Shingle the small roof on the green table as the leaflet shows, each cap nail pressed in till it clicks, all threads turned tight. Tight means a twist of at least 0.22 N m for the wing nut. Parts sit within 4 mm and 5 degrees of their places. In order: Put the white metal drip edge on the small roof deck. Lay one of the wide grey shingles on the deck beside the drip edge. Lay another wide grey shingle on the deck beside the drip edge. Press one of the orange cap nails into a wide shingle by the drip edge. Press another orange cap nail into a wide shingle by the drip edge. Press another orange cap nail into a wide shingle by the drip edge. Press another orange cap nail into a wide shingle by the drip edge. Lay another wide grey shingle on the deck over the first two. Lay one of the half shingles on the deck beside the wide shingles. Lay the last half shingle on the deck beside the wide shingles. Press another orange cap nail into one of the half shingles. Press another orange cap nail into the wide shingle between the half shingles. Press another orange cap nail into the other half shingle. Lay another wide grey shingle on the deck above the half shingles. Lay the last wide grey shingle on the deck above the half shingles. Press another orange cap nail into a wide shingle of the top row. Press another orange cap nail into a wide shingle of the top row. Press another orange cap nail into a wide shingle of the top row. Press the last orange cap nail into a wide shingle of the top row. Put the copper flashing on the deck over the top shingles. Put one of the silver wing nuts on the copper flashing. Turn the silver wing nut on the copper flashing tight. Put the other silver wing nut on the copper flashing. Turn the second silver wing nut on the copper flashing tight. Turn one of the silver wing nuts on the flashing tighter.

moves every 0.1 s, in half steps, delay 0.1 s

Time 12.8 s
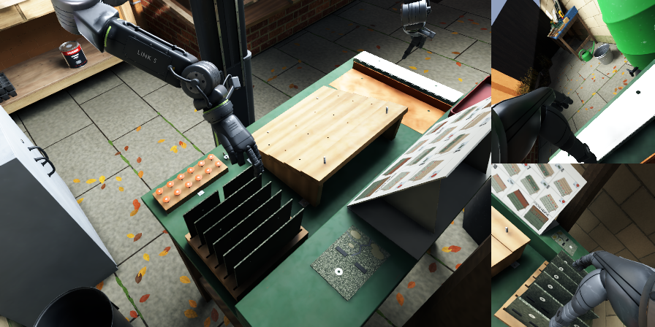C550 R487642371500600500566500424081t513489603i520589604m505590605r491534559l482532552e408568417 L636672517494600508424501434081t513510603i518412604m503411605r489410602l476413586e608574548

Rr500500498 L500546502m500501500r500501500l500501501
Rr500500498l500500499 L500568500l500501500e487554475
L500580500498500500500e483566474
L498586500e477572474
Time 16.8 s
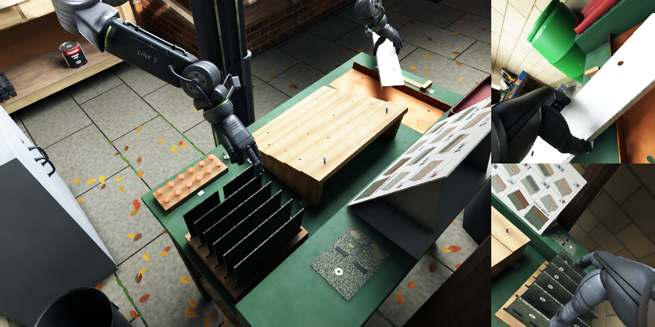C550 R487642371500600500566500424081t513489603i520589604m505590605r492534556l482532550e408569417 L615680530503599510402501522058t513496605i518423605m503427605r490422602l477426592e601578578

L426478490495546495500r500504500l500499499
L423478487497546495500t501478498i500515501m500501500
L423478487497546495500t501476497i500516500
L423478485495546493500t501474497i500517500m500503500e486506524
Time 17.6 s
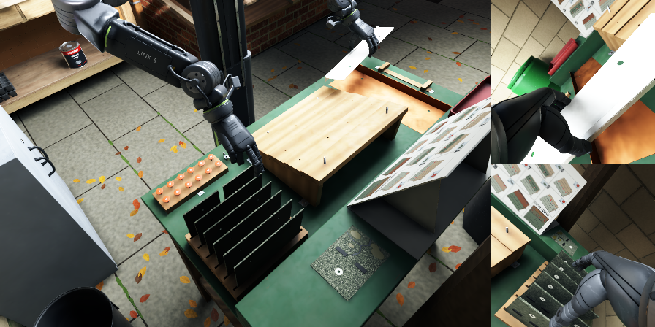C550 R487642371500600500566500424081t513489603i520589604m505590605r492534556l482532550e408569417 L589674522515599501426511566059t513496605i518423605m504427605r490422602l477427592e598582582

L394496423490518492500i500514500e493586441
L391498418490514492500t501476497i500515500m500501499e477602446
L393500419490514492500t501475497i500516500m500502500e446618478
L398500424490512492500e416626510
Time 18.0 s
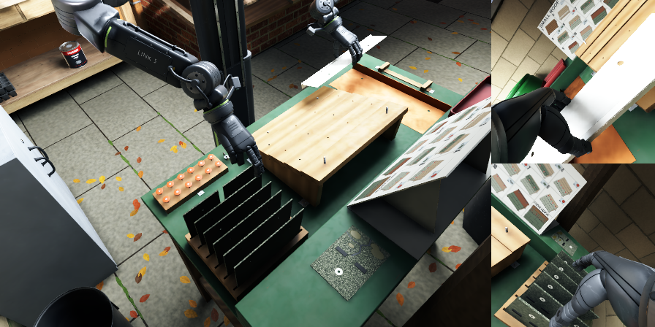C550 R487642370500600500566500424081t513489603i520589604m505590605r492534556l482532550e408569417 L571673507520598494433518572058t513496605i518424605m504427605r490422602l477426592e595598573

L403502429490508492500t501477498i500512501m500500501e388628526
L404502427488504491500t500479499i499511501m500499500e368626520
L400506424488502489500t500481499r500504501e356620503
L397508420486502489500t500479498i500513500e349610487
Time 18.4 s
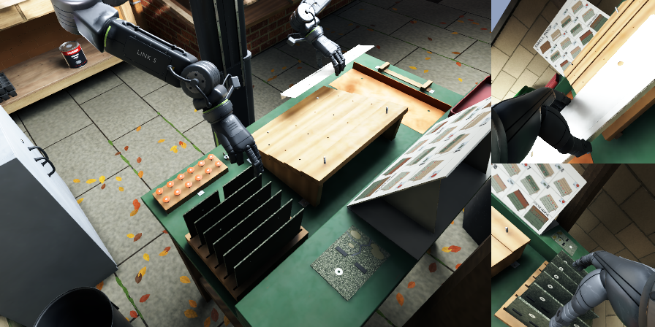C550 R487642371500600500566500424081t513489603i520589604m505590605r492534556l482532550e408569417 L555674494524596487437526574059t513496605i517423605m504426605r490422602l477426592e575620576

L396508415486500489500t501476497i500515500m500502499e344594473
L395508413484500488500t501474497i500516500r500504500e338578466
L394508415486500489500t501475498i500514501m500502500r500503500e335560461
L395510419486502489500t501478498i500512500m500500501e335542459
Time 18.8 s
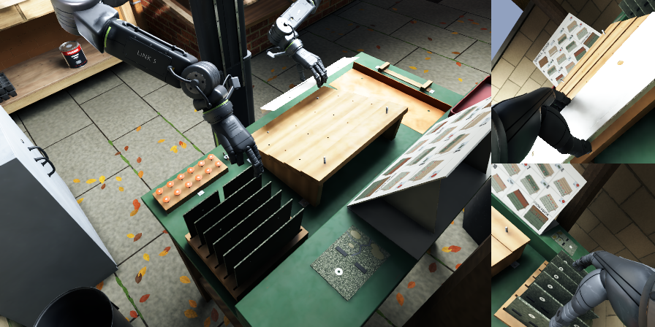C550 R487642370500600500566500424081t513489603i520589604m505590605r492534556l482532550e408569417 L538676479531593480439535571058t513496605i518424605m504427605r490422602l477426592e548634570

L404516425488502491500t501480499i500511501m500499501e354526455
L418524435491502494500i499513501e391514449
L436530449493502496500i499512501
L455528465t501478498i499514500m500501499
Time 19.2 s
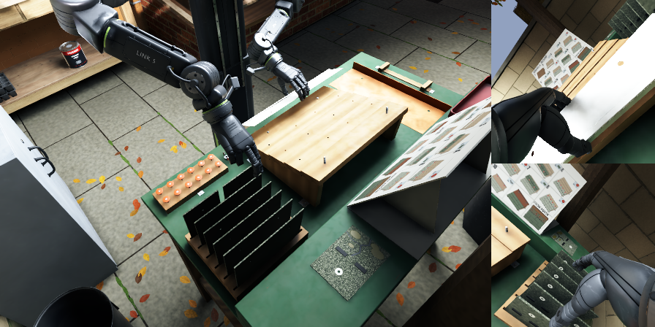C550 R486642370500600500566500424081t513489603i520589604m505590605r492534556l482532550e408569417 L523679467535590476441542569059t513496605i518423605m504426606r490422602l477426592e527638562

L472520479t502473497i500516500m500504499r500504500
Lt502472496i500517500
Lt502473497i500515500m500502500
Lt501475497i500513500m500501500
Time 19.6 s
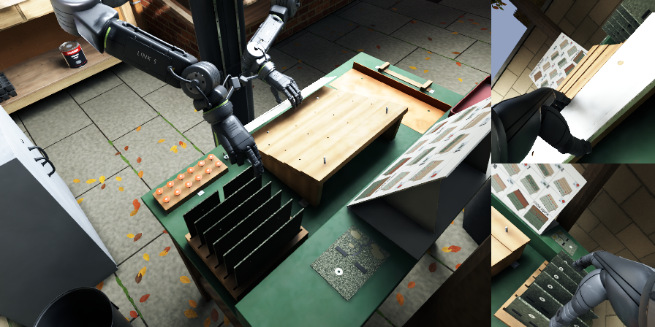C550 R487642371500600500566500424081t513489603i520589604m505590605r492534556l482532550e408569417 L520682464535590474442543569058t513496605i518424605m504427605r490422602l477426592e525638559

Lt501478498i500512501m500499500
Lt501480498i500511501
Lt501481499i500511501r500503500
Li500513501
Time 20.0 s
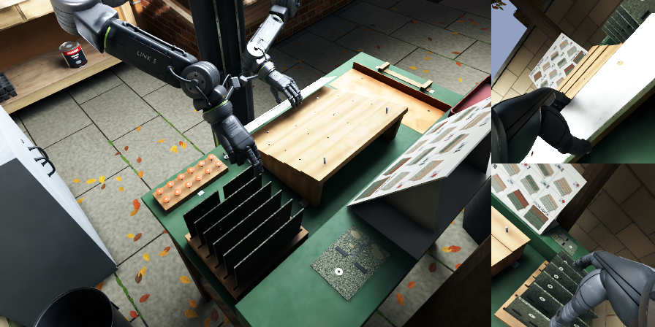C550 R487642370500600500566500424081t513489603i520589604m505590605r492534556l482532550e408569417 L520682464535590474442543569059t513496605i518423605m504426605r490422602l477425592e525638559

L502500502t501480499
L503500505
Lt501476497i499515500m500502500r500504500l499498499
Lt501473497i499516500m500503500
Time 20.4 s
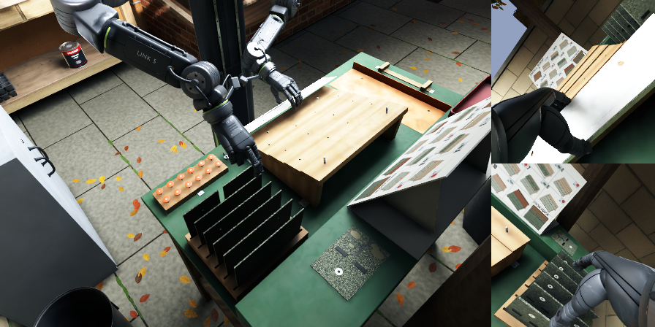C550 R487642370500600500566500424081t513489603i520589604m505590605r492534556l482532550e408569417 L520682464535590474442543569059t513496605i518423605m504427605r490422602l477426592e525638559

hold
Lt501474497m500501500
Lt501476497i500513500
Lt501478498
L500502500502498500500t501479498i500512500m500500501
L503508497t501481499i500511501m500499500
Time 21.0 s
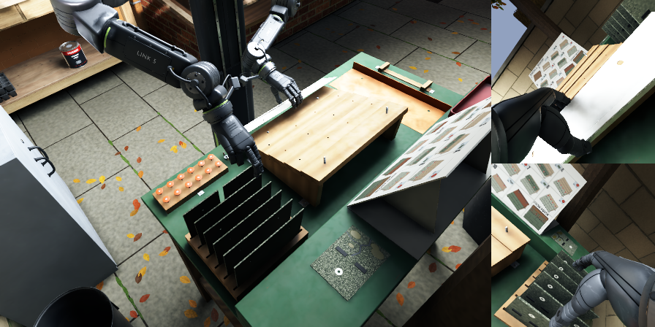C550 R487642370500600500566500424081t513489603i520589604m505590605r492534556l482532550e408569417 L520682464535590475441542569058t513496605i518424605m504427605r490422602l477426592e525638559

L506516491504498499500t501483499i500510501
L507522489504498499500t501484499i500509501r500503500
L506522491502498500500t500483499i500511501
L503520495t500481499i500512501m500501500
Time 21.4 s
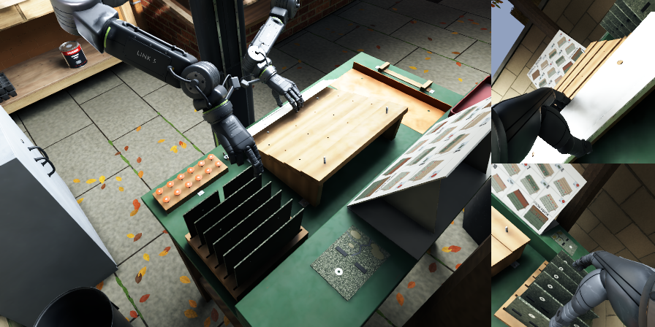C550 R487642370500600500566500424081t513489603i520589604m505590605r492534556l482532550e408569417 L521686462536590477440541569059t513496604i518423605m504426605r490422602l477426592e524638556

L502512498
Lt500480499i500513501
Lt501479499
L502500502t501481499i499511500
Lt500492500i500505500r500501500l500498500
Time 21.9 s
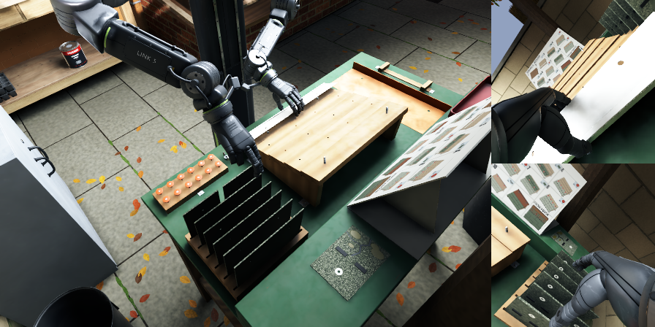C550 R487642371500600500566500424081t513489603i520589604m505590605r492534556l482532550e408569417 L521688462536591477440541569059t513497605i518423605m504427605r490422602l477426592e524638555

Lt500501500i500499500m500499500r500499500l500499500
L500498502
Lt500501500i500498500m500497500r500498500
Lt500501500i500498500m500497500r500497500l500498499
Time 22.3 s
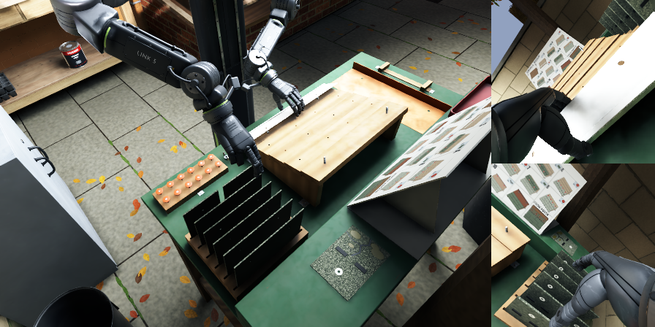C550 R487642370500600500566500424081t513489603i520589604m505590605r492534556l482532550e408569417 L522688462536591477440541569063t513499604i518421605m504426605r490421602l476425592e524638555

Lt500504500i500496500m500494500r500495500l500495498
Lt500507500i500493500m500492500r500493500l500492497
Lt500507500i500496500m500492500r500496500l500492497
Lt500504500i500499500m500496500r500499500l500494497
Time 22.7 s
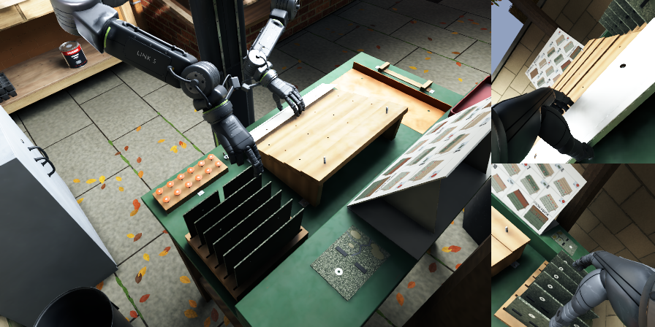C550 R487642370500600500566500424081t513489603i520589604m505590605r492534556l482532550e408569417 L522688462536591477440541569078t513506604i518415605m503417605r490414602l477419589e524638555

Lt500499500
L502498502r500501500
L502498500
hold
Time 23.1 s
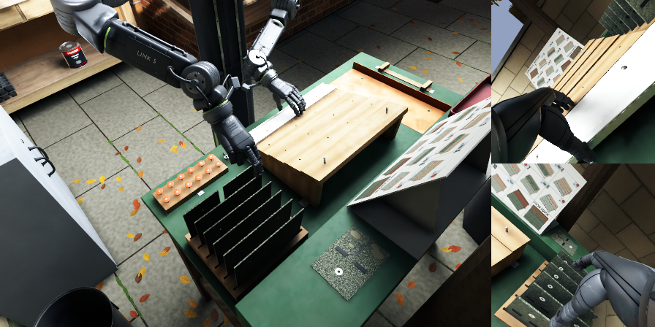C550 R487642370500600500566500424081t513489603i520589604m505590605r492534556l482532550e408569417 L522688462536591477440541569077t513506604i518416605m503416605r490415602l477416588e524638555

L502498498
L504496499
hold
hold
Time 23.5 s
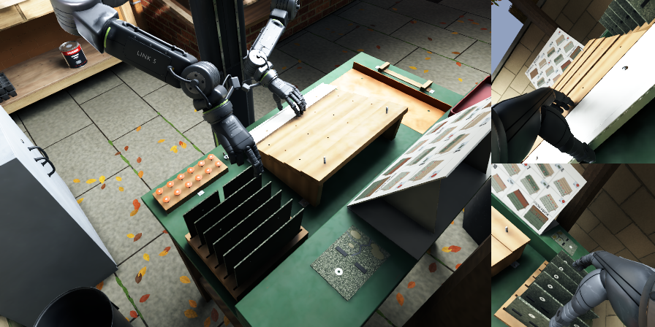C550 R487642370500600500566500424081t513489603i520589604m505590605r492534556l482532550e408569417 L522687461536591477440541569078t513506604i518416605m503416605r490415602l477416588e524638555

L502498500
hold
Li500499500m500499500r500499500l500499500
L499494504t500504499i500495499m500495500r500495500l500496498
L497486505t500505499
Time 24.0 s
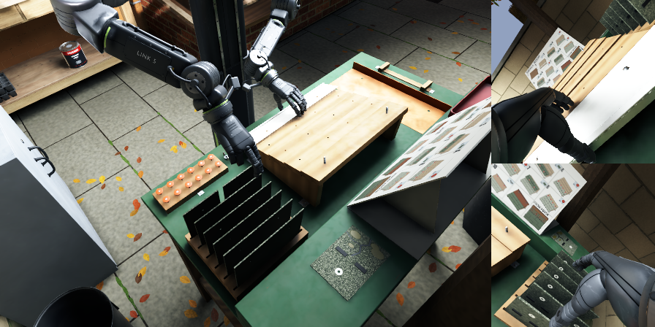C550 R487642370500600500566500424081t513489603i520589604m505590605r492534556l482532550e408569417 L522687461536591477440541569080t513507604i518414605m503414605r490414602l477414587e524638554

L493470511t500505499m500496500
L491454514t500502500
L490448516e473494527
L491452514e470494524
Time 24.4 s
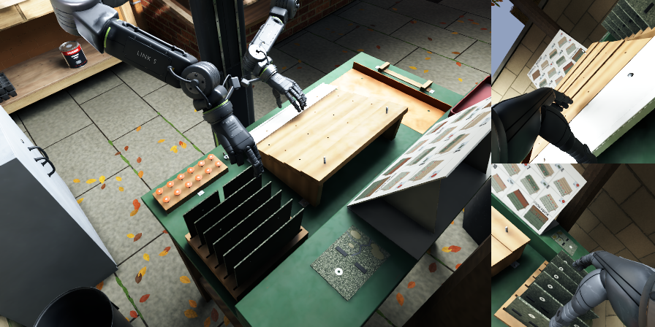C550 R487642370500600500566500424081t513489603i520589604m505590605r492534556l482532550e408569417 L521681462535591477440541569081t513512603i518411604m503411605r489410602l477412586e523638558

L494468509
L497482505
hold
hold
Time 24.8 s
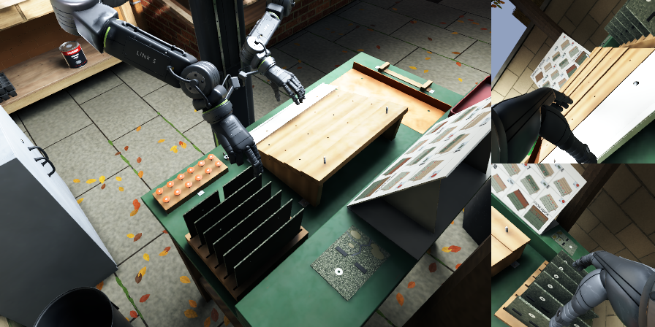C550 R486642370500600500566500424081t513489603i520589604m505590605r492534556l482532550e408569417 L520677463535591477440541569081t513511603i518411604m503411605r489410602l477412586e520637560

hold
hold
L502508500495502503500
L506520499490504506500
L511534496486508509500
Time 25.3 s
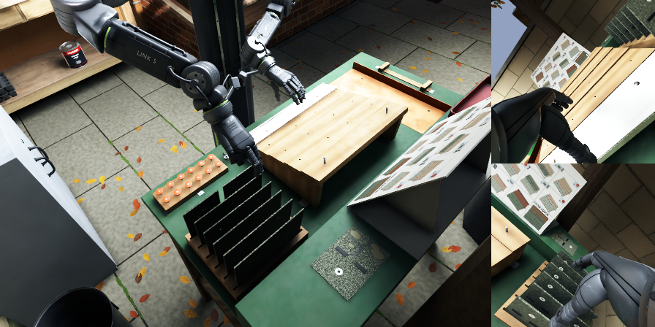C550 R487642371500600500566500424081t513489603i520589604m505590605r492534556l482532550e408569417 L520677463535591476440541569081t513511603i518411604m503411605r489410602l477412586e521637560

L515544495486508509500
L514544493488506508500
L512538492
L510522494
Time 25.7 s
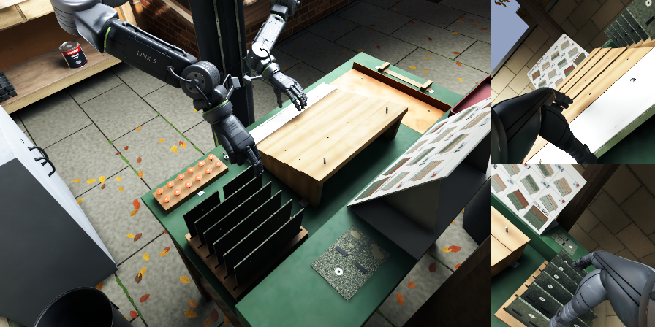C550 R487642371500600500566500424081t513489603i520589604m505590605r492534556l482532550e408569417 L523685461529590467441544568081t513511603i518411604m503411605r490410602l477412586e525638560

L508510494
hold
hold
Lt500498501
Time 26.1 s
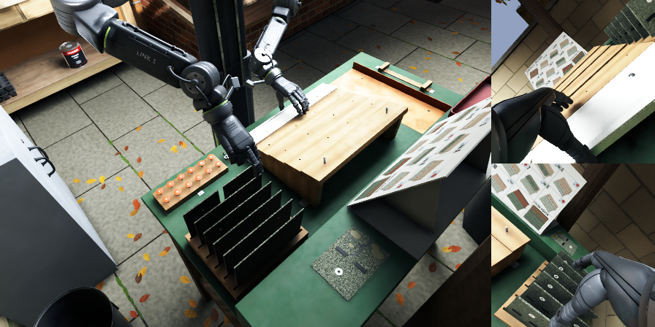C550 R486642370500600500566500424081t513489603i520589604m505590605r492534556l482532550e408569417 L523686460529590467441544568081t513512603i518411604m503411605r490410602l477412586e526638559

L500498502
L496492507
L491482512
L488462516
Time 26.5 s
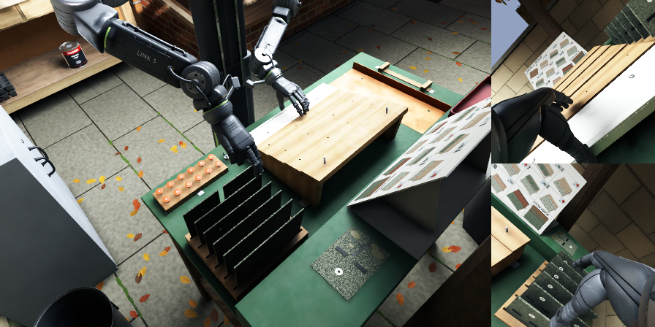C550 R487642370500600500566500424081t513489603i520589604m505590605r492534556l482532550e408569417 L523686460529590467441544568081t513510603i518411604m503411605r489410602l477412586e525638559

L488446518
L488444516
L491454512
L494472509
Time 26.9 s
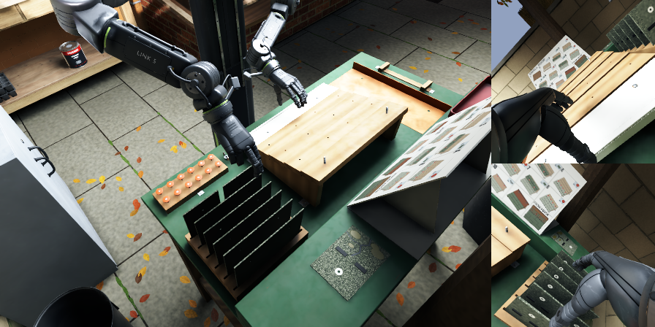C550 R487642371500600500566500424081t513489603i520589604m505590605r492534556l482532550e408569417 L521678463529590467441544568081t513510603i518411604m503411605r489410602l477412586e524637563

hold
hold
hold
Rt500503501i500495501m500497500 L511488505t500498501i500507501m500503500r500503500l500502501
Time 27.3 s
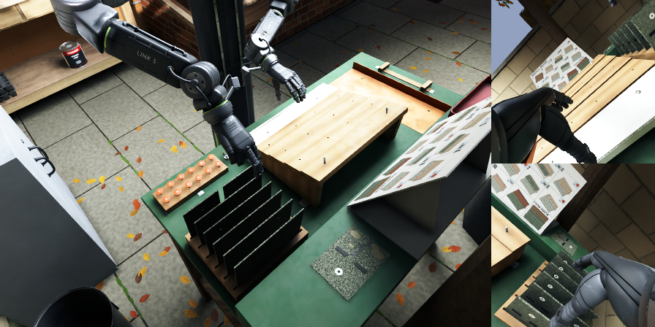C550 R487642370500600500566500424081t513489603i520589604m505590605r492534556l482532550e408569417 L520675463529590467441544568081t513510603i518411604m503411605r489410602l477412586e524637564

Rt500508501i500489501m500492500 L523476507t500492501i500509501m500508500r500509500l500506503
Rt500512501i500486501m500488500 L549460511502502500500t500489501m500512500r500512500l500508504e533498516
Rt500512500i500488500m500488500 L573450512505502503500t500489501i500506500m500511500r500510500e549498519
Rt500511500i500489500m500488500 L599450506510506508500i500505500m500505500r500505500l500505503e569498513
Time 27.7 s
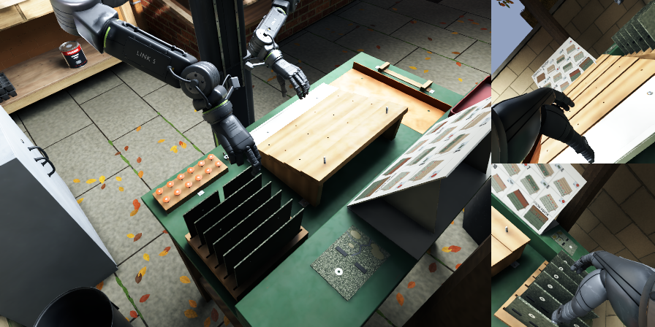C550 R486642370500600500566500424063t513501605i520575606m505578605r492534556l482532550e408569417 L527670464528591468441543569067t513501605i518420605m503422605r490422602l477419589e528637566

Rt500512500i500489500m500488500 L617456500514508511500t500501500i500503500m500501500r500502500e581498504
Rt500514500i500489500m500488500 L626464494517510514500t500492501i499510501m500504500e596494493
Rt500513500i500488500m500488500 L631470491519512517500t500503499i500501500m500501500e608490485
Rt500511500i500494500m500488500 L633472491521512517500t500501499e615482479
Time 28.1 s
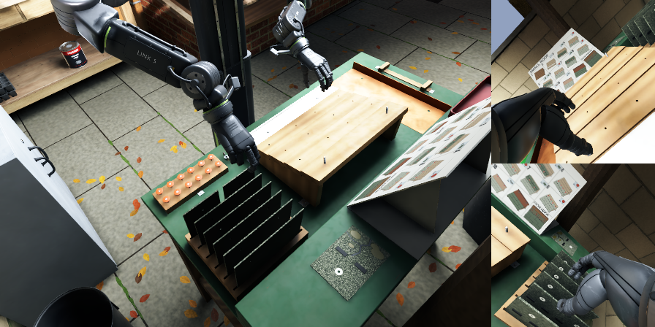C550 R487642370500600500566500424035t513515605i520561606m505564605r492534556l482532550e408569417 L547664464519595476442531575055t513495606i517428606m503425605r490424602l477424591e544636566

R498500502t500505500i500494500m500495500 L634474489523514517500t500505498
R489504493t500503500m500495500 L634474489522512519500t500501499
R477514485m500498499 L634474489522512519500t500498500i500502500m500501500
R458528468t501510497i499494498m500493498r500500498l500501498 L634474489520512519500t501484500i499509500m500505499
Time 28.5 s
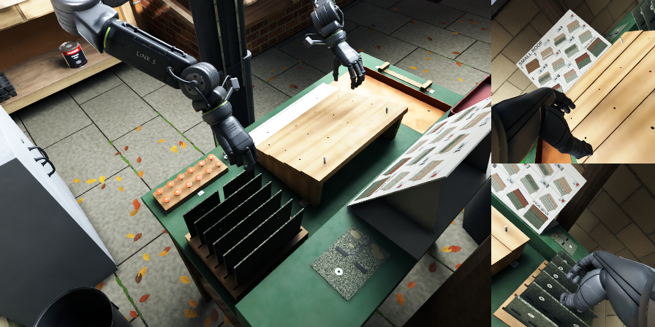C550 R485643369500600500566500424022t513521605i520556606m505556605r492534556l482532550e408569417 L570660462507599488446514583061t513499605i518425605m503424605r490424602l477424591e563631562

R444542457498500502500t500502499i500499499m500499499r499500500l500501500 L634474489520514519500t500498500i500501500m500501500
R446554457t499500500i500501500m500501501r500500501 L634474489520512519500i500497500m500499500
R456558466t499497501r500500501l500500501 L636474489522512519500
R475550482 L636474489522512519500m500498500
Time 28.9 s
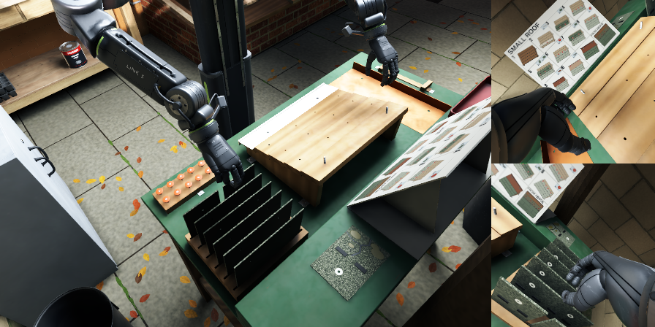C550 R477652362500600500566500425019t512524604i520555605m505555605r492534556l482533550e408570417 L592656460496600501452498587057t513495605i518425605m503425605r490424602l477424591e579622555

R487536493 L634474489520514519500t500502500e576432443
R498520502 L634474489520512519500e574422437
L633474491521512517500e569414429
R499500504500500500500 L629476490521512517500e559412419
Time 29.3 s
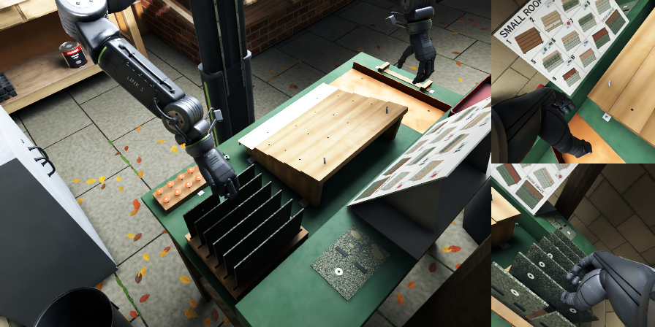C550 R475657361500600499566500425020t512523604i520555605m505556605r492534556l482533550e410572416 L615653458485598514460481590060t512497605i518425605m503424605r490424602l477424591e591610545

L621476492519510515500e544418412
L596480493514508511500e527434418
R500498502 L566484496508506508500
L535492500505504503500
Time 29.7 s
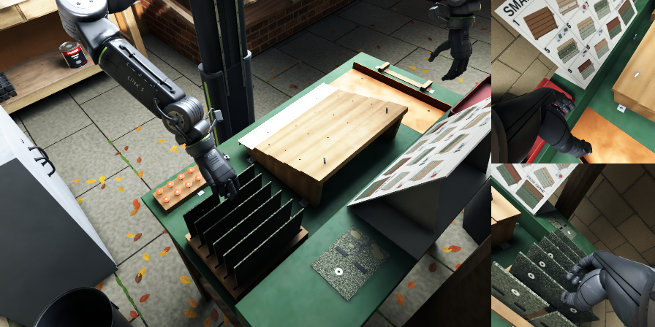C550 R475657361500600500566500425020t512523604i520555605m505556605r492534556l482533550e409572416 L632649457478594525467469589060t512497605i518425605m503424605r490424602l477424591e597598532

hold
L503498503
hold
hold
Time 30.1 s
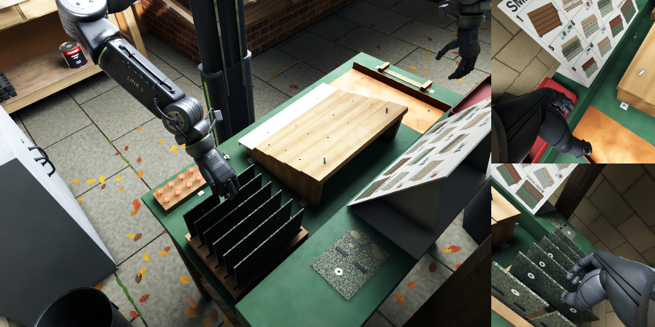C550 R475657361500600500566500425020t512523604i520555605m505556605r492534556l482533550e409572416 L634649457478594526468468589060t512497605i518425605m503424605r490424602l477424591e598597529

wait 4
L497498503
hold
hold
hold
R500504502
R502514500502500502500
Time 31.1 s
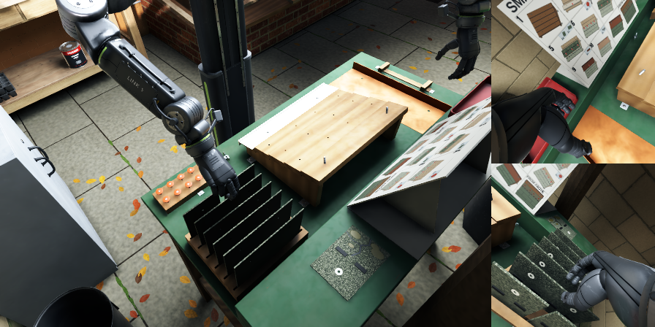C550 R475657361500600500566500425020t512523604i520555605m505556605r492534556l482533550e409572416 L634649457478594526468468589060t512497605i518425605m503424605r490424602l477424591e597597529

R502526498505500503500
R504534499507500506500
R504532499
R502526498505500505500t500502500i500498500m500497500
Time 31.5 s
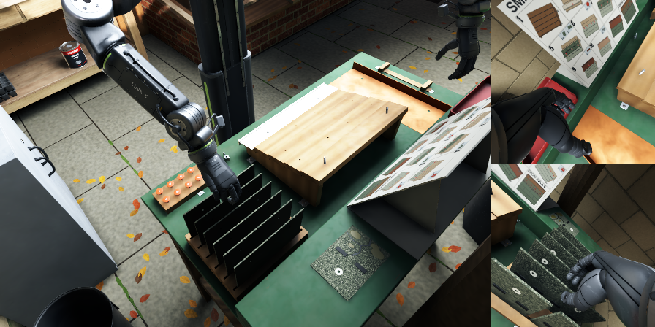C550 R476663360497600503566504425020t512523604i520555605m505556605r492534556l482533550e413574415 L634649457478594526468468589060t512497605i518425605m503424605r490424602l477424591e597597529

R502516500t500504500i500495500m500495500
R500510502m500494500
Rt500504500i500495500m500494500
Rt500503500i500495500m500494500
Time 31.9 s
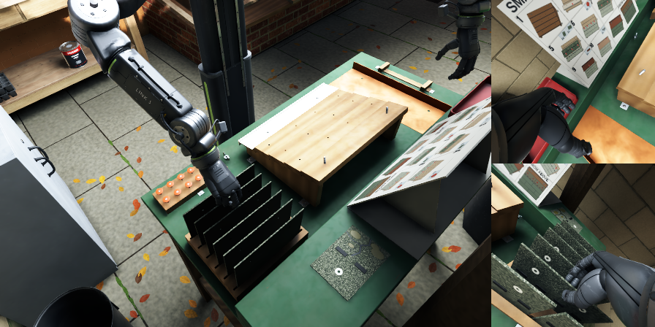C550 R476665360496600505566506425009t513528604i520550605m505549606r492534556l482533550e415575414 L634649457478594526468468589060t512497605i518425605m503424605r490424602l477424591e597597530

Rt500503500i500495500m500494499
Rt500503501i500495500m500494500
Rt500503501i500495500
Rt500504500i500495500m500497500
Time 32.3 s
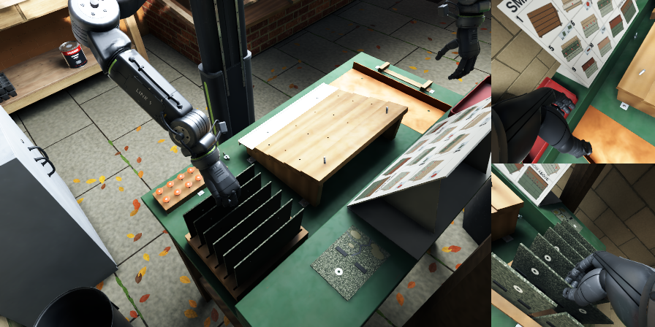C550 R476665360496600505566506425002t513530605i520545606m505544606r492534556l482533550e415575414 L634649457478594526468468589060t512497605i518425605m503424605r490424602l477424591e597597529

R500490502t501507498i499497499m500497498
R500478502t502521491i498491496m499490494r500500498l501500498
R502458500t504532482i496486492m498485490
R505438503t505533480i496484491m498483489r500500497
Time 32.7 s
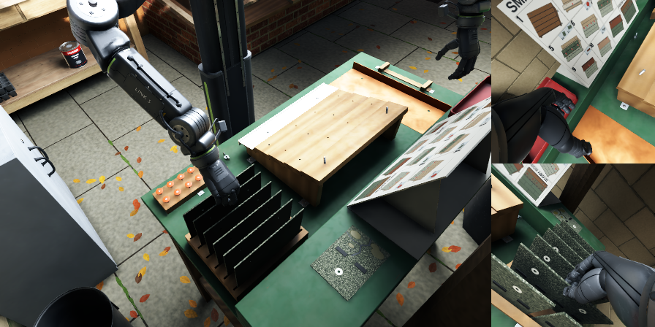C550 R476661360496600504566506425000t513533604i520543605m506543605r492534554l482533549e414574414 L634649457478594526468468589060t512497605i518425605m503424605r490424602l477424591e597597529

R512418511498500498500t505533480i495483491m497482488l500500498
R518402520497500497500r500500498
R528388531495500495500r500500498l500500498
R538384539495500495500r500500498l501500498
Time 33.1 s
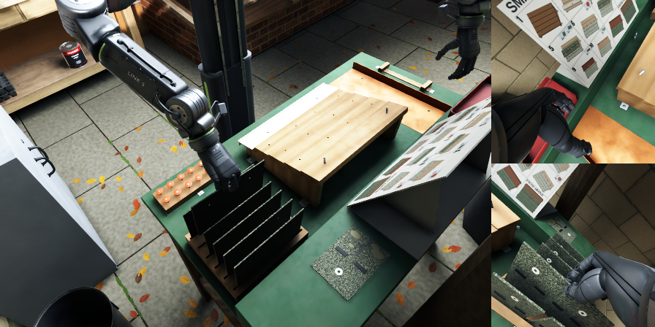C550 R480644363498600502566503425000t513534604i520543605m506543605r492534552l482533546e408570417 L634649457478594526468468589060t512497605i518425605m503424605r490424602l477424591e598597530

R550394550495500495500
R562412561t504532481r500500498l500501498
R578442571497500497500e518492486
R592466582e537498473
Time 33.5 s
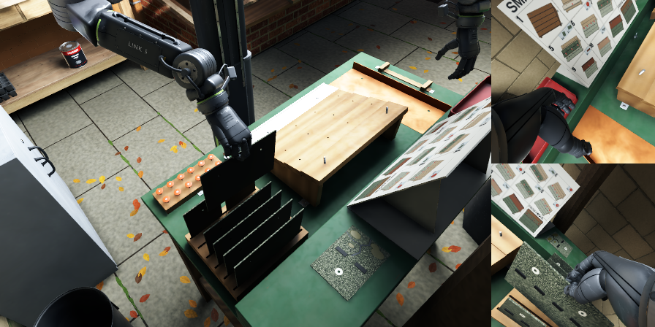C550 R488632371500600500565500424000t513534604i520543605m506543605r492534550l482534545e407567418 L634649457478594526468468589060t512497605i518425605m503424605r490424602l477424591e597597529

R601484588r500501498l500501498
R605492591
R604496593
R602498595502500500500
